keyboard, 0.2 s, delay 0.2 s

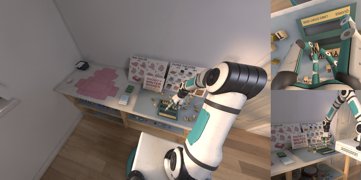R 366 756 402, -4 99 -13, -10 12 99, 24, tips 0 -20 147, 95 -31 142, 10 15 146, -14 17 147, -95 -31 142. Base. Camera 828, 0 78 62, 100 0 0

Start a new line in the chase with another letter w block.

> f1 x15
